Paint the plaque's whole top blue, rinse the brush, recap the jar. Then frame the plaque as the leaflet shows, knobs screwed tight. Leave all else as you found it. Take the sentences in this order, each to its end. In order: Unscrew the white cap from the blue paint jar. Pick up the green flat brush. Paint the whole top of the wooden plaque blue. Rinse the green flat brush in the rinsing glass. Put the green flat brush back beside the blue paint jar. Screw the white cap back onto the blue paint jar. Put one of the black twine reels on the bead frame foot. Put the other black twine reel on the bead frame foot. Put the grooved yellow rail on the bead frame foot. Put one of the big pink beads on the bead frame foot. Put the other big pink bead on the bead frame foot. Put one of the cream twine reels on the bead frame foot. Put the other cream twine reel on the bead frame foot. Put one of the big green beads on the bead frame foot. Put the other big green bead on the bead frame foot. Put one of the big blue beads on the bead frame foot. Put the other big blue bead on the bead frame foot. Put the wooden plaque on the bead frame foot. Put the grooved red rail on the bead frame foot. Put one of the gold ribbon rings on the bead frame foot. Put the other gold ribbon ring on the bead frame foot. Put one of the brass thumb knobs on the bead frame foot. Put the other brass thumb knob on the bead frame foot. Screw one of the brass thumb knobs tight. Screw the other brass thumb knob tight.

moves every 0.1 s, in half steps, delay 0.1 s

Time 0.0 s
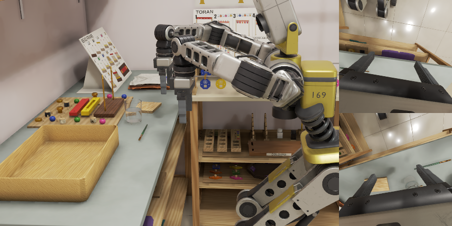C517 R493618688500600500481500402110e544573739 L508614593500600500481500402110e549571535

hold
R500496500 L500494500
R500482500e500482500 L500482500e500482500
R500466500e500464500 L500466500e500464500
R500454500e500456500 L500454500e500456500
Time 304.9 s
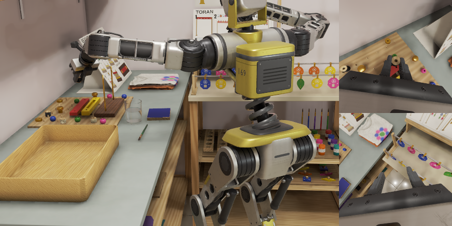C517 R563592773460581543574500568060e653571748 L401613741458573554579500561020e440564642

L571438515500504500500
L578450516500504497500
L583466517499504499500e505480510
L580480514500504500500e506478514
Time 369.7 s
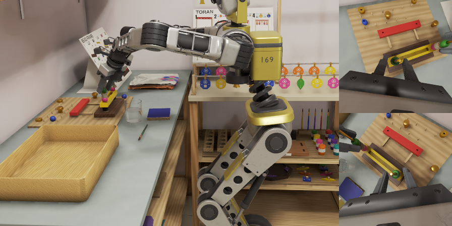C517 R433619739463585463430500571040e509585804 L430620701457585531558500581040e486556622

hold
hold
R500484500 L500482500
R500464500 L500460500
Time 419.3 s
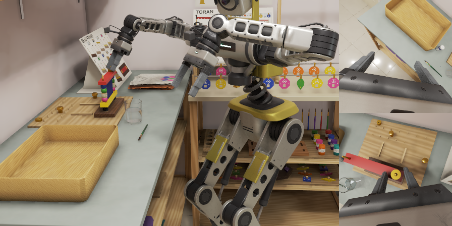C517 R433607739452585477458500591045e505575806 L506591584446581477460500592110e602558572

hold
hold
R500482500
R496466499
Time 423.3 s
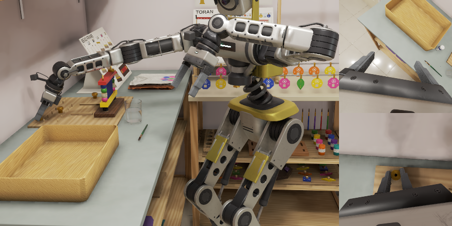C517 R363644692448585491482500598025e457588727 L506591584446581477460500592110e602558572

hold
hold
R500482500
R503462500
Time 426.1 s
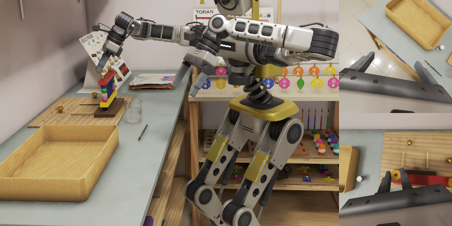C517 R428600699448585491482500598025e466571774 L506591584446581477460500592110e602558572

R504524498
R501528499
R500528500
R499518501
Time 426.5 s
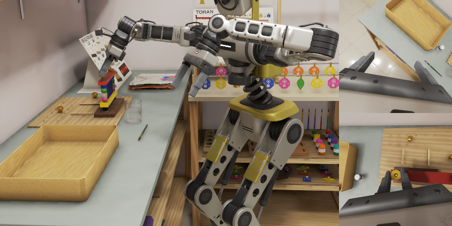C517 R429605699448585491482500598025e466573775 L506591584446581477460500592110e602558572

hold
hold
hold
R500500500500500500519
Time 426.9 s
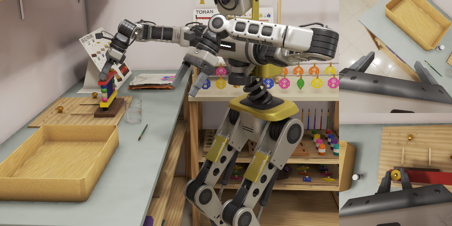C517 R429607699448585491482500598025e467573775 L506591584446581477460500592110e602558572

hold
hold
hold
hold
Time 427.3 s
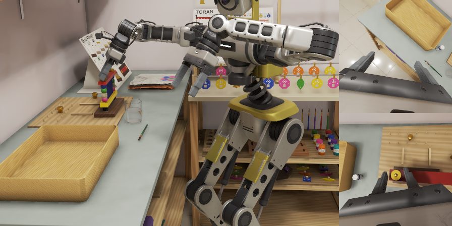C517 R429607699448585491482500598044e467573775 L506591584446581477460500592110e602558572

hold
R500484500
R499466504
R492458523500498500500
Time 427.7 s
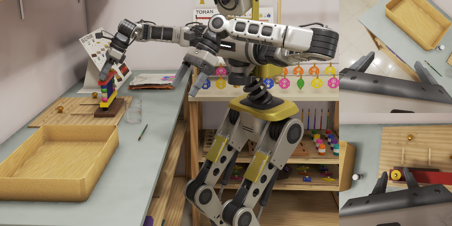C517 R429604700448585491482500598044e466572775 L506591584446581477460500592110e602558572

R485462549500496500500
R478476573500494500500
R473492587500492500500
R471500593500492500500
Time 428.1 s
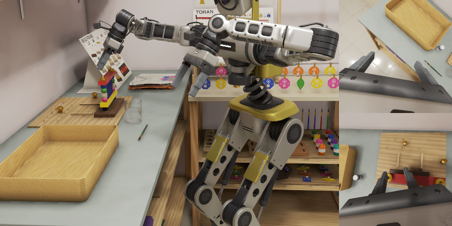C517 R424598715448585488478500598044e475573786 L506591584446581477460500592110e602558572

R471502593500492500500
R471502593500492500500
R471504593500492500500
R471516590500490500500
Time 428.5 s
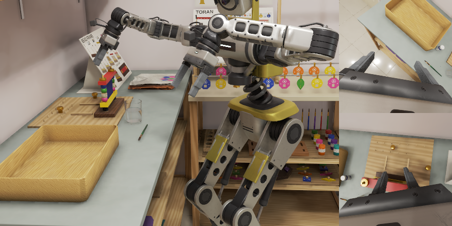C517 R418598733449585485473500596044e488574798 L506591584446581477460500592110e602558572

R473530584500490500500e548508531
R477552574500492500500e542510525
R481568564501492501503e538506521
R482578557501492501500e532502516
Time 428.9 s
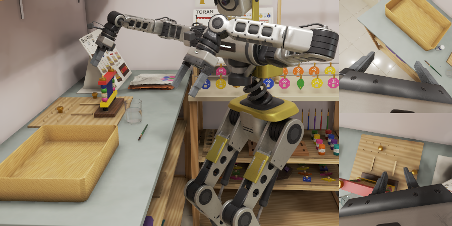C517 R413607751451585482466500594046e498576803 L506591584446581477460500592110e602558572

R483582550500492500500e523502511 Le499500499
R486580547500492500500e516502507
R487572543500492500500e511498502
R491556533500494500500e506500500
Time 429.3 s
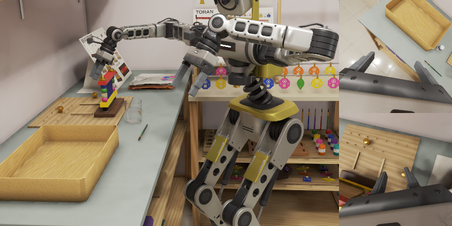C517 R410625762452585479460500591047e501576805 L506591584446581477460500592110e602558572

R494536521e500500500
R498518511e500500500
Re500500500
hold
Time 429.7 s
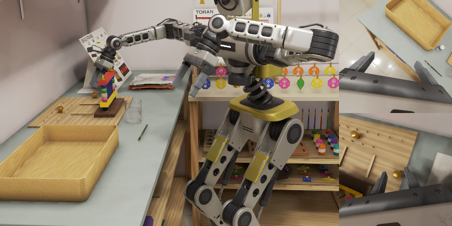C517 R408632766452585477458500591047e501576805 L506591584446581477460500592110e602559572

R500500500
R500502500
R500512500
R500522500
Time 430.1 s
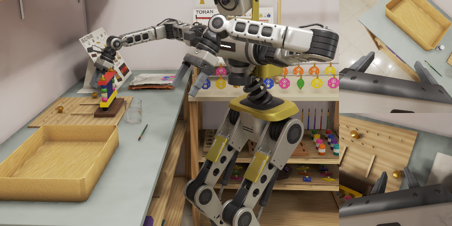C517 R408633766452585478458500591047e501576805 L506591584446581477460500592110e602559572

R497530500
R497534500
R500534500
R500526500
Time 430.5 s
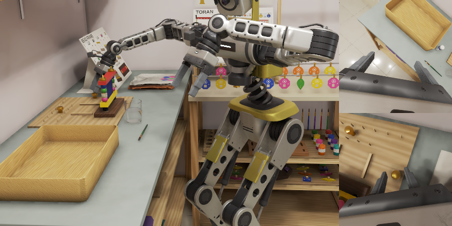C517 R408639766452585478458500591047e500576804 L506591584446581477460500592110e602559572

R500514500
hold
hold
R500500500500500500460
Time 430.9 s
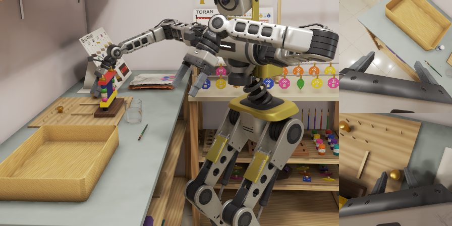C517 R408642766452585478458500591047e499576804 L506591584446581477460500592110e602559572

R500500500500500500460
R500500500500500500460
R500500500500500500490
R500500500500500500490
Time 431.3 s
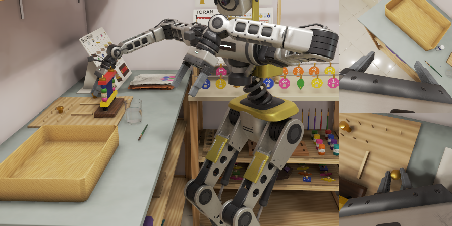C517 R408642766452585478458500591026e499576804 L506591584446581477460500592110e602559572

R500500500500500500490
hold
hold
hold
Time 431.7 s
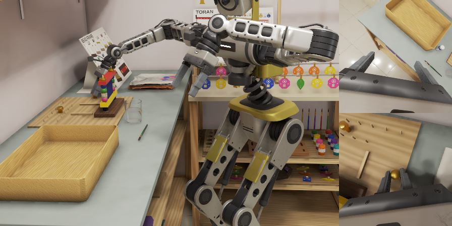C517 R408642766452585478458500591026e499576804 L506591584446581477460500592110e602559572

hold
hold
hold
R500484500
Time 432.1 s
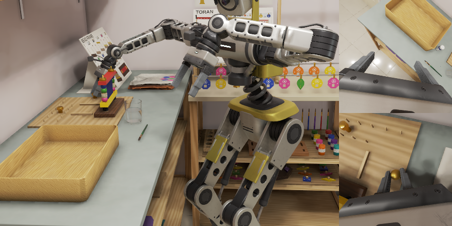C517 R408642766452585478458500591026e499576804 L506591584446581477460500592110e602559572

R501464499
R505442491500502500500
R512426481500506500500e513502507
R519418471500510500500e511504505
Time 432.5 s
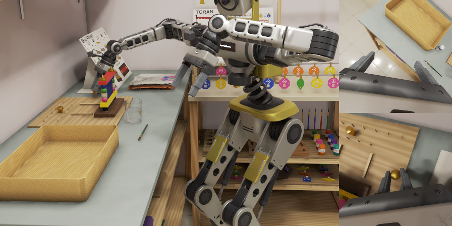C517 R409632765452585478459500591026e502575805 L506591584446581477460500592110e602559572

R523418464500512500500e506504503
R526418461500514500500
R527418459500514500500
R527418457500514500500
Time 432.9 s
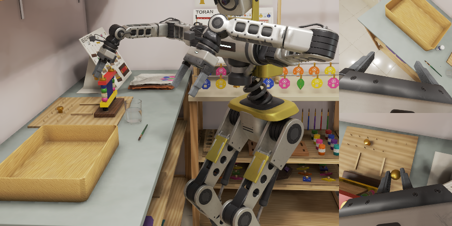C517 R415611756449585484469500595026e502576805 L506591584446581477460500592110e602559572

R528424452500514500500
R534442447501512499500
R538462442499512499500
R531482449499510499500
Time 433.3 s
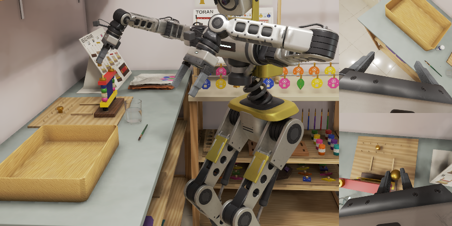C517 R421599746448585489478500598026e496575802 L506591584446581477460500592110e602559572

R521494465500506500500
R511500483
hold
hold
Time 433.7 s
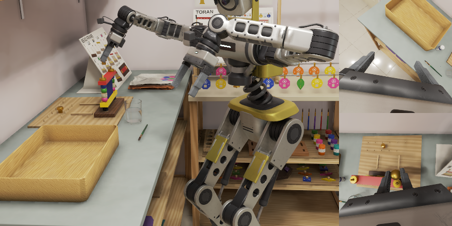C517 R425597739448585491482500598026e493575801 L506591584446581477460500592110e602559572

hold
R517500499
R534502499
R534504499
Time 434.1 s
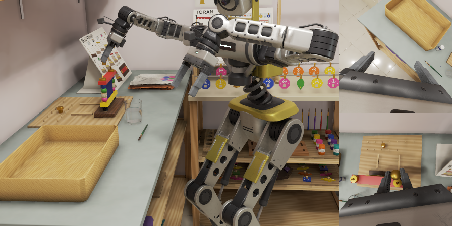C517 R428598739448585491482500598026e495575802 L506591584446581477460500592110e602559572

R525510499
R514518500
R506520500
R501516501
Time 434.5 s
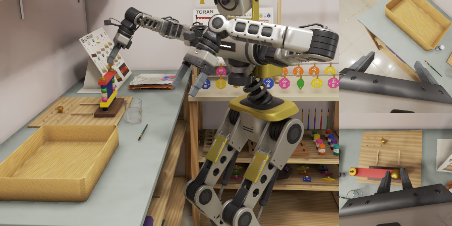C517 R433599739447584490482500598026e498575803 L506591584446581477460500592110e602558572

hold
hold
R500510500
R500504500
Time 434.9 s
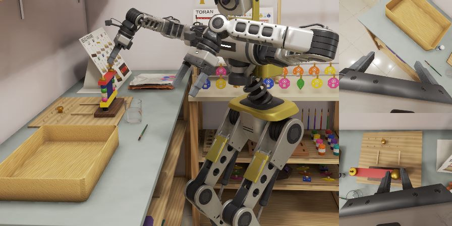C517 R433599739446584490482500598026e498575803 L506591584446581477460500592110e602559572

R500500500
R500496503
hold
hold
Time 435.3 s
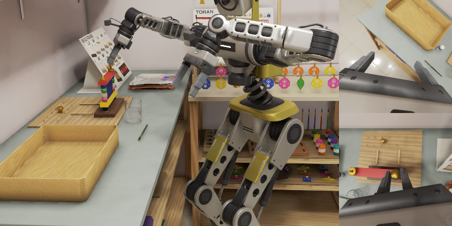C517 R433599739448585491482500598026e498575803 L506591584446581477460500592110e602559572

hold
R500504500
R501508499
R501512499e500506503
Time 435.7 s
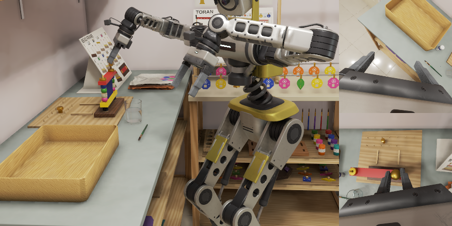C517 R433600739448585491482500598026e498575803 L506591584446581477460500592110e602559572

R500512500e499506501
hold
R500502500
hold
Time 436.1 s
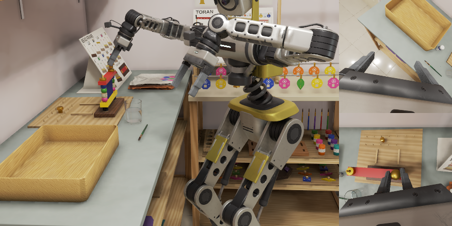C517 R433601739448585491482500598026e498575803 L506591584446581477460500592110e602559572

hold
hold
R500500500500500500518
hold
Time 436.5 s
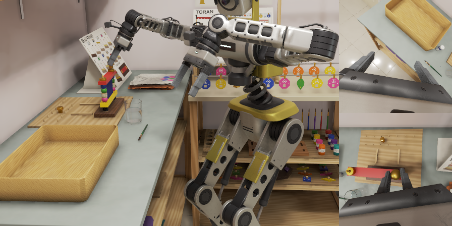C517 R433602739448585491482499598044e498575803 L506591584446581477460500592110e602559572

hold
hold
hold
hold
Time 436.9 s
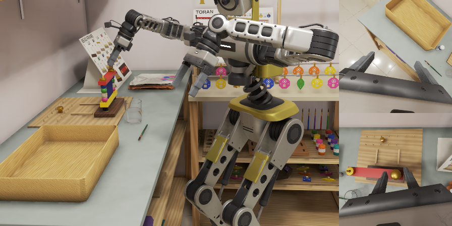C517 R433602739448585491482500598044e498575803 L506591584446581477460500592110e602559572

R500484500
R496466499
R478462488499490499500
R457466479499480499500
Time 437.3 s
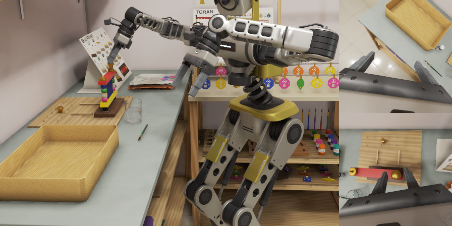C517 R432597739448585490481500598044e495575802 L506591584446581477460500592110e602559572

R438482472499472499500
R430500467497468500500
R430516467496466502500
R434528468496466504500
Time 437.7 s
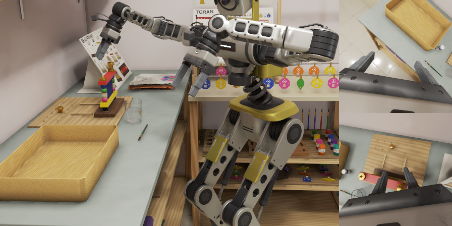C517 R418594732452585477460502592044e486574796 L506591584446581477460500592110e602559572

R440542471495466506500
R444552472495466506500
R445556474495466506500
R448560473493468507500
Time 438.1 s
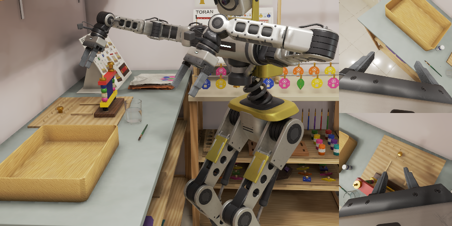C517 R404604726458582462437504578044e480575792 L506591584446581477460500592110e602559572

R450562475495468509500
R448562476495466509500
R448560476493466507500e462508462
R450560475493468507503
